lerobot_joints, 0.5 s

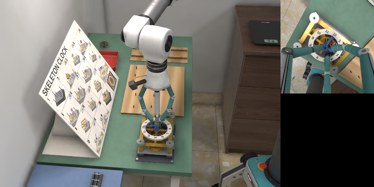R joints 102 11 -105 68 -77 79 -26, 602 75 96, 0 5 -100, -16 -99 -5, 24, tips 0 -19 199, 16 9 199, -16 10 200. Torso joints 307. Base. Camera 770 931 946, -10 -76 -65, -99 15 -2
{"j1.pos": 101.5, "j2.pos": 11.2, "j3.pos": -104.5, "j4.pos": 67.9, "j5.pos": -76.8, "j6.pos": 78.5, "j7.pos": -26.2, "grip.pos": 14, "thumb_x.pos": 0.0, "thumb_y.pos": -18.5, "thumb_z.pos": 199.3, "index_x.pos": 15.9, "index_y.pos": 8.8, "index_z.pos": 199.0, "middle_x.pos": -16.4, "middle_y.pos": 9.6, "middle_z.pos": 199.6, "t1.pos": 307.2, "forward.pos": 0.0, "left.pos": 0.0, "turn_left.pos": 0.0}

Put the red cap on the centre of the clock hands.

{"j1.pos": 103.3, "j2.pos": 28.0, "j3.pos": -106.7, "j4.pos": 85.4, "j5.pos": -80.3, "j6.pos": 77.3, "j7.pos": -29.0, "grip.pos": 14, "thumb_x.pos": 0.0, "thumb_y.pos": -17.7, "thumb_z.pos": 199.3, "index_x.pos": 16.7, "index_y.pos": 9.7, "index_z.pos": 199.0, "middle_x.pos": -16.3, "middle_y.pos": 9.4, "middle_z.pos": 199.7, "t1.pos": 306.6, "forward.pos": 0.0, "left.pos": 0.0, "turn_left.pos": 0.0}
